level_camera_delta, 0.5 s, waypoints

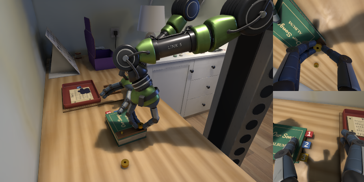R -100 371 586, -68 56 -48, -62 -9 78, 119, tips 0 -69 146, 12 68 147, -12 68 147. L 22 363 435, -8 100 3, 93 8 -36, 12, tips 0 15 144, 12 -14 146, -12 -13 146. Base. Camera 423, 1 47 88, 100 -2 0

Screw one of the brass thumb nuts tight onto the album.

R501509502505501502485t500506501i500500500m500500500 L498501499499642499488t500486494i500512495m500511495 B500500500
